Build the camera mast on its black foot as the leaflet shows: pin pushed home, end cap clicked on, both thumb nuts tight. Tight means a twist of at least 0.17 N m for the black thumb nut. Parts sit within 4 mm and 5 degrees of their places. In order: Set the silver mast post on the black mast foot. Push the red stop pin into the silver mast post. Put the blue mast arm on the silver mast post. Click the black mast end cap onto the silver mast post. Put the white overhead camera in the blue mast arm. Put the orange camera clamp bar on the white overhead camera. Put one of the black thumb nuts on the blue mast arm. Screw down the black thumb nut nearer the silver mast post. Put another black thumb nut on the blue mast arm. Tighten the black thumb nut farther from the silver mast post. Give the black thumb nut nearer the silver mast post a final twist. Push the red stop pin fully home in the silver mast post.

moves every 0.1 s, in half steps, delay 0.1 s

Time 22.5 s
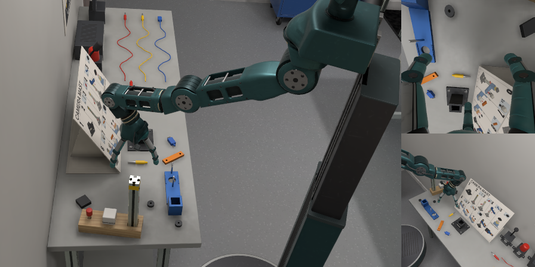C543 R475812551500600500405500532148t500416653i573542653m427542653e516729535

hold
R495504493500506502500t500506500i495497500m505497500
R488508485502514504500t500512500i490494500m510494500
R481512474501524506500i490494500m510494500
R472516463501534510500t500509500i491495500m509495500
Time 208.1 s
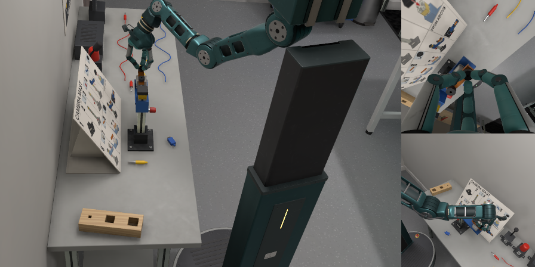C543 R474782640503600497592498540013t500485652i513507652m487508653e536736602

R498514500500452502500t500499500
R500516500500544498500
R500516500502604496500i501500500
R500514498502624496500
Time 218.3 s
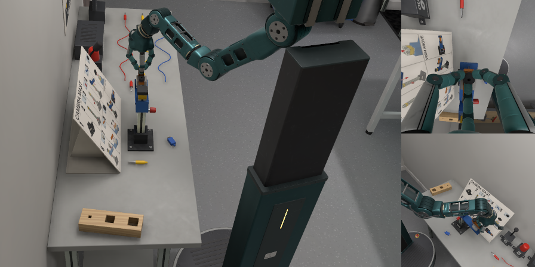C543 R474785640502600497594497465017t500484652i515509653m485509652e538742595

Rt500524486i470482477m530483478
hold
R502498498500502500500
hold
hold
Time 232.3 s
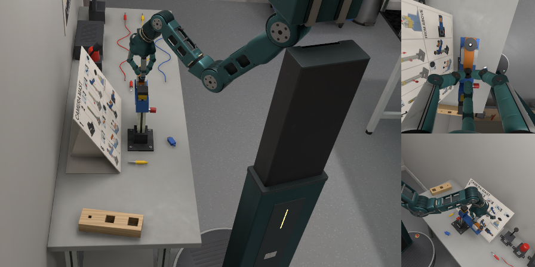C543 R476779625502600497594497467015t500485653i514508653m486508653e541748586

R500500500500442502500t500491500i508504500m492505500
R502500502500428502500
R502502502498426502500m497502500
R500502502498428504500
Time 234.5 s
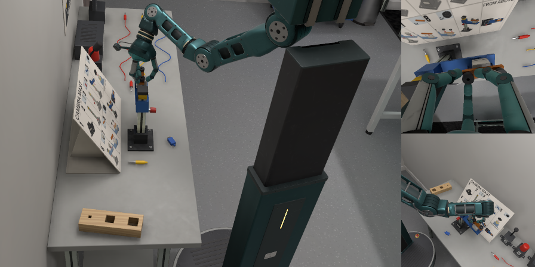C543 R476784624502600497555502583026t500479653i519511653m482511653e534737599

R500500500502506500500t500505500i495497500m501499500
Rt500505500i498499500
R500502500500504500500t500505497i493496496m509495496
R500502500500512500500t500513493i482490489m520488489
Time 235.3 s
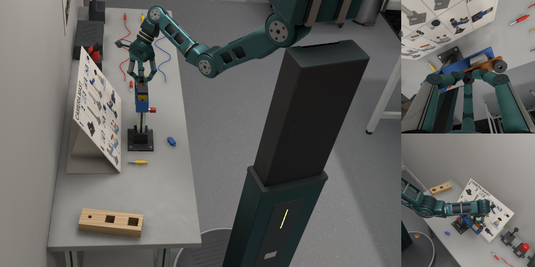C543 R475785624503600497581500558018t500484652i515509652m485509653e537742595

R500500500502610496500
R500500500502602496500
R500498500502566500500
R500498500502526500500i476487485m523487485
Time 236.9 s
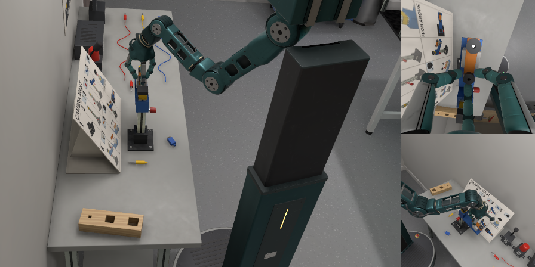C543 R475784624502600497595497470030t500477652i521512652m479512653e542749585

hold
R502500500500494500500
R502500500500462500500
R502500500498426502500
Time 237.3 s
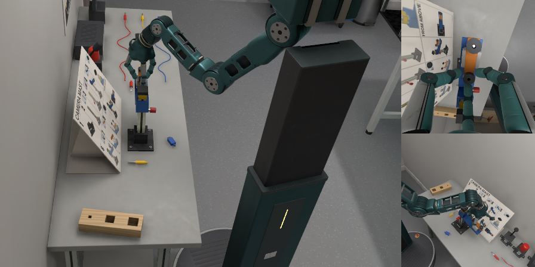C543 R475785624502600497596497473032t500476652i521512653m479512653e542749585

R500500502498408504500
R500500502498404504500
R498498500498404504500
R498498500498410504500
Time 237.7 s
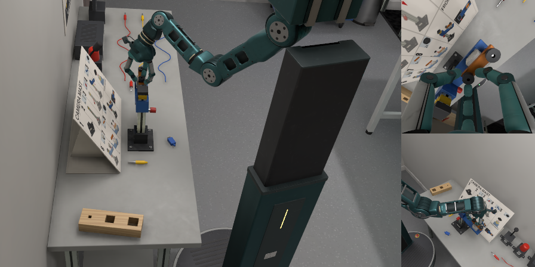C543 R476785624502600498593499538032t500476652i521512653m479512653e540746591

R498498500498442502500
hold
R502500500
hold
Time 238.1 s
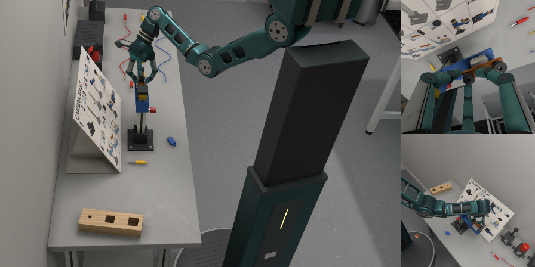C543 R475784624502600497574500567032t500476652i521512653m479512653e537741596

hold
hold
R500500500500502500500t500504501i495497500m505497500
R500500500500504500500
R500500500500504500500t500505500m505497499
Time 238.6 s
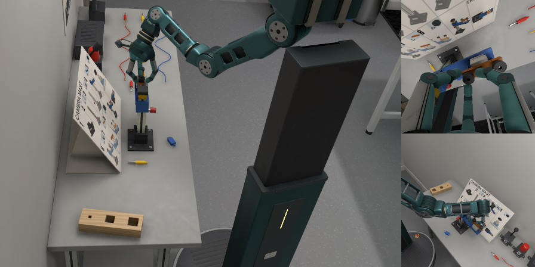C543 R475784624502600497575500566031t500477652i521512653m479512653e537741596

R500500500500504500500t500506500i495497500m506497500
R500500500500506500500t500506500i495497500m501499500
R500500500500506500500t500501499i499499499m502499499
R500502500500504500500t500509495i488493493m513492492
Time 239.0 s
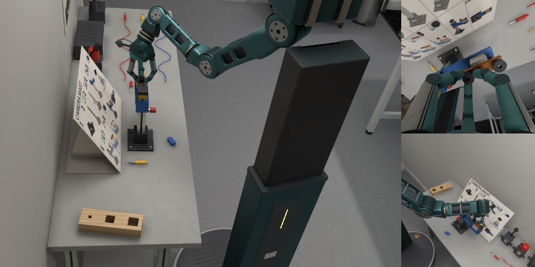C543 R475784624502600497577501564021t500482653i516509654m483510654e537741596

R500502500500510500500t500516491i479488486m523487486
R500500502500538498500t500517491i478487486m523487486
R500498502502568496500
R500498500502584498500t500517491i477487486m523487486
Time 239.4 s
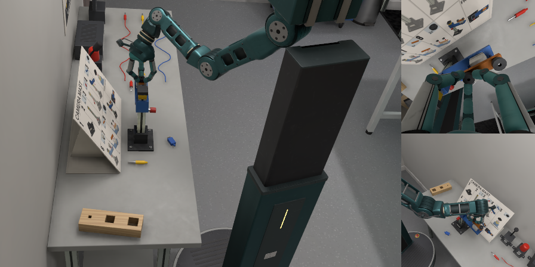C543 R475785624502600497584500553018t500484652i515509652m485509652e538743594

R500498500502586498500t500519490i474485483m525485483
R500500500502586498500t500521488i472484480m529484480
R500500500502582498500t500521488i472484480m532482477
R498500498502554498500i473485481m531482478
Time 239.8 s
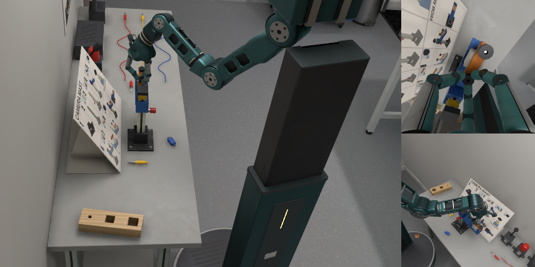C543 R475784625502600497600498496017t500485651i513508652m483510653e542748588

Ri474485481
hold
hold
R498500498500502500500t500511495i486492492m517490491
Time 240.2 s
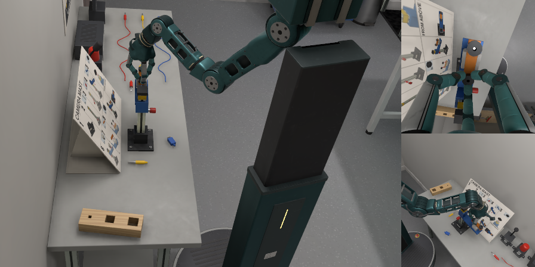C543 R475784625502600497596497473016t500485651i513508651m483510653e542749586

R498500498500506500500t500499500i499500500m501500500
Ri501500500m499500500
R500500498502506500500t500498500i501501500m499500500
R500502498500506500500t500498499i501501499m499500499
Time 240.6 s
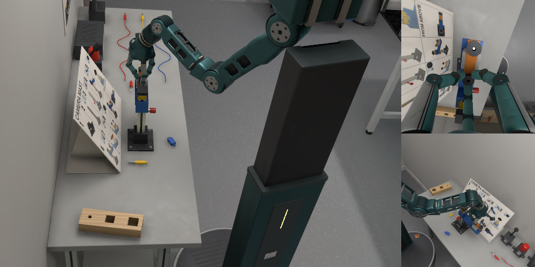C543 R475784625502600497596497471020t500484652i515508652m481511654e542749586

R500500498500506500500t500497500i501501499m499501499
Rt500494500i504503499m497502499
Rt500495501i505503500
Rt500496501i505503500m499500500
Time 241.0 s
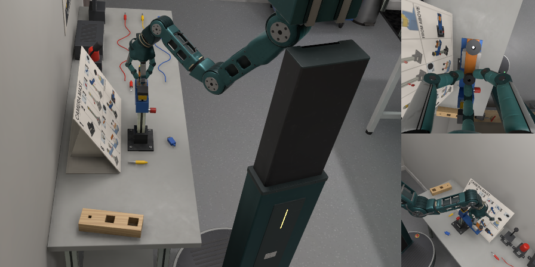C543 R475784624502600497595498467026t500481651i518510652m479512653e542749585

Rt500498501i502501501
R500500500500494500500
R500500500500466500500t500499500
R502500502498434502500t500499500
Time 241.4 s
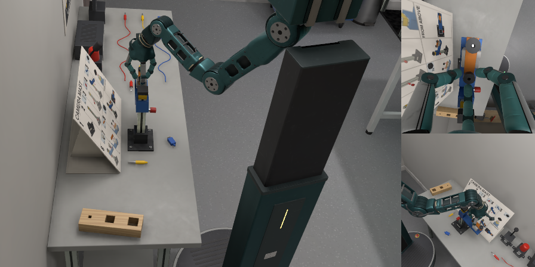C543 R475784624502600497595498469032t500477652i522513652m478512653e542749585

R502500502498416502500
R500500502498420502500
R498500500498448502500
hold
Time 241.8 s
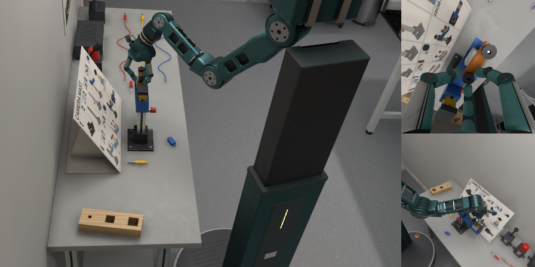C543 R475784624503600497598498521032t500476652i521512653m479512653e541746590

hold
hold
R502500500500502500500t500502500i497498500m503499500
R500500500500504500500t500505500i495497500m504497500
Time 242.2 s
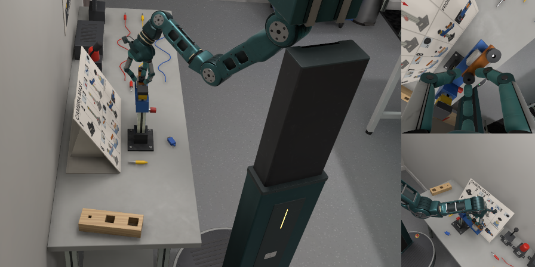C543 R475784624502600497596499529032t500476652i521512653m479512653e540745591

R500500500500506500500
Rt500505500i495497500m505497500
R500500500500504500500t500505500i495497500m505497500
R500500500500506500500i499500499m500500499
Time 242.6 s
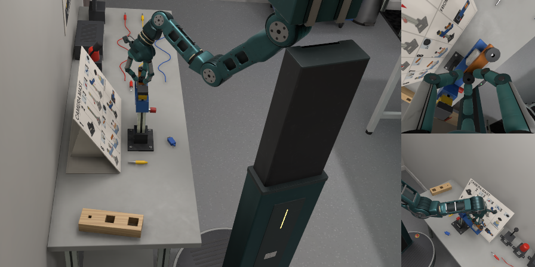C543 R475784624502600497596499526023t500481652i517510653m482510653e540746591

R500500500500506500500t500501500i497499499m502499499
R500500500502508500500t500509495i486492492m514492492
R500500500502530498500t500517490i475486484m525486485
R500500500500556498500t500523486i469482477m531482478
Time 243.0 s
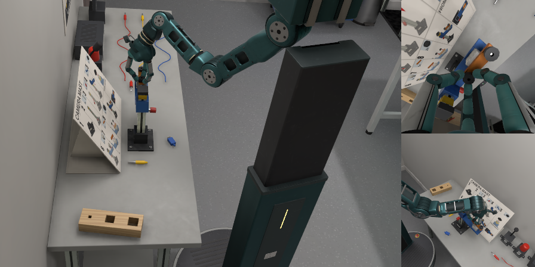C543 R475784624502600497598499522020t500483652i516509653m483510653e541746590

R500498500502568498500
R500498500502564498500t500521488m529484480
R500498502502542500500i469483478
Rm528484480
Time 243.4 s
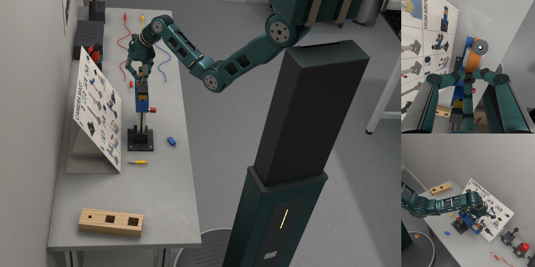C543 R475785624502600497598497480017t500485651i516509652m485508652e542749586

hold
hold
R502498500500504500500t500511495i483490491m516491492
R502498500500506500500t500499500i499500500m501500500
